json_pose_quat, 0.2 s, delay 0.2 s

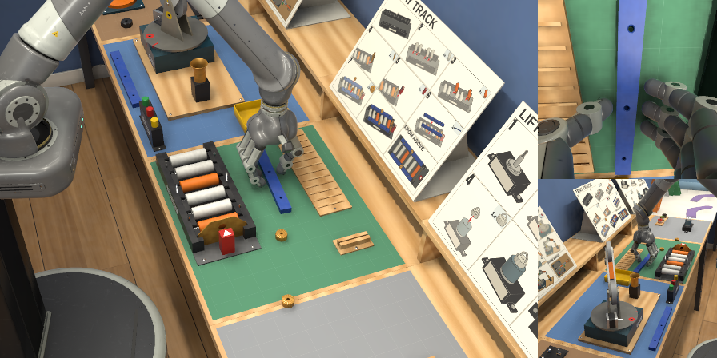R 584 89 24, -4 -1 -100, -97 -24 4, 36, tips 0 -31 175, 30 29 178, 0 29 178, -30 30 178. Base. Camera 489 -1245 1238, 5 73 -68, 100 -6 1
{"arm": {"position": [0.584, 0.089, 0.024], "rotation": [0.017, 0.786, -0.617, -0.014], "gripper": 0.036, "thumb": [0.000, -0.031, 0.175], "index": [0.030, 0.029, 0.178], "middle": [0.000, 0.029, 0.178], "ring": [-0.030, 0.030, 0.178]}, "base": [0.000, 0.000, 0.000]}

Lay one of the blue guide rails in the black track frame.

{"arm": {"position": [0.583, 0.088, 0.021], "rotation": [0.020, 0.786, -0.618, -0.016], "gripper": 0.029, "thumb": [0.000, -0.027, 0.176], "index": [0.030, 0.025, 0.178], "middle": [0.000, 0.025, 0.178], "ring": [-0.030, 0.025, 0.178]}}
